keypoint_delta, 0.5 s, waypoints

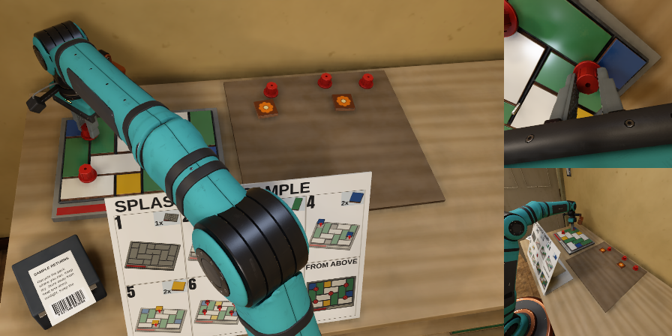R -311 831 700, 0 100 0, -84 0 55, 25. Base. Camera 884, 5 81 59, 100 -6 0

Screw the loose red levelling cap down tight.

R501501500450500490547500509 B500500500
